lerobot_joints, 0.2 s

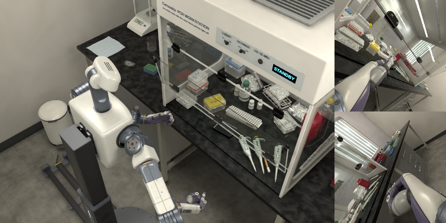R joints -54 68 -28 117 101 79 56, 274 -414 999, 96 29 -7, 27 -94 -19, 0, tips 24 47 82, 17 54 126, 6 43 76, -10 41 69, -23 38 63. L joints 5 40 -46 98 -3 19 117, 443 47 999, 1 -100 -8, -100 -1 -6, 0, tips 65 -96 80, 23 -81 105, 4 -84 111, -13 -78 106, -31 -68 91. Torso joints 869. Camera -440 -1078 2587, 43 55 -72, 76 -65 -4
{"right_j1.pos": -54.1, "right_j2.pos": 68.4, "right_j3.pos": -28.0, "right_j4.pos": 117.0, "right_j5.pos": 100.9, "right_j6.pos": 78.7, "right_j7.pos": 55.8, "right_grip.pos": 0, "right_thumb_x.pos": 23.9, "right_thumb_y.pos": 46.6, "right_thumb_z.pos": 81.8, "right_index_x.pos": 16.6, "right_index_y.pos": 54.0, "right_index_z.pos": 126.4, "right_middle_x.pos": 6.0, "right_middle_y.pos": 43.3, "right_middle_z.pos": 75.6, "right_ring_x.pos": -9.9, "right_ring_y.pos": 40.5, "right_ring_z.pos": 68.7, "right_little_x.pos": -22.6, "right_little_y.pos": 38.4, "right_little_z.pos": 62.5, "left_j1.pos": 4.7, "left_j2.pos": 40.4, "left_j3.pos": -46.1, "left_j4.pos": 98.3, "left_j5.pos": -2.5, "left_j6.pos": 18.7, "left_j7.pos": 117.4, "left_grip.pos": 0, "left_thumb_x.pos": 64.6, "left_thumb_y.pos": -95.7, "left_thumb_z.pos": 79.9, "left_index_x.pos": 22.8, "left_index_y.pos": -80.7, "left_index_z.pos": 105.3, "left_middle_x.pos": 4.5, "left_middle_y.pos": -84.0, "left_middle_z.pos": 110.9, "left_ring_x.pos": -13.4, "left_ring_y.pos": -78.3, "left_ring_z.pos": 105.7, "left_little_x.pos": -31.5, "left_little_y.pos": -68.4, "left_little_z.pos": 91.1, "t1.pos": 869.2}

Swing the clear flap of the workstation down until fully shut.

{"right_j1.pos": -53.9, "right_j2.pos": 68.2, "right_j3.pos": -28.0, "right_j4.pos": 116.9, "right_j5.pos": 100.6, "right_j6.pos": 78.9, "right_j7.pos": 55.8, "right_grip.pos": 0, "right_thumb_x.pos": 21.4, "right_thumb_y.pos": 44.6, "right_thumb_z.pos": 80.0, "right_index_x.pos": 17.1, "right_index_y.pos": 49.7, "right_index_z.pos": 124.9, "right_middle_x.pos": 6.3, "right_middle_y.pos": 43.5, "right_middle_z.pos": 74.2, "right_ring_x.pos": -9.9, "right_ring_y.pos": 40.1, "right_ring_z.pos": 66.1, "right_little_x.pos": -22.1, "right_little_y.pos": 38.4, "right_little_z.pos": 59.3, "left_j1.pos": 4.9, "left_j2.pos": 40.4, "left_j3.pos": -46.2, "left_j4.pos": 98.5, "left_j5.pos": -2.6, "left_j6.pos": 18.4, "left_j7.pos": 117.4, "left_grip.pos": 0, "left_thumb_x.pos": 64.6, "left_thumb_y.pos": -95.7, "left_thumb_z.pos": 79.9, "left_index_x.pos": 22.8, "left_index_y.pos": -80.5, "left_index_z.pos": 105.3, "left_middle_x.pos": 4.4, "left_middle_y.pos": -83.9, "left_middle_z.pos": 110.8, "left_ring_x.pos": -13.4, "left_ring_y.pos": -78.3, "left_ring_z.pos": 105.6, "left_little_x.pos": -31.5, "left_little_y.pos": -68.2, "left_little_z.pos": 90.8, "t1.pos": 869.2}
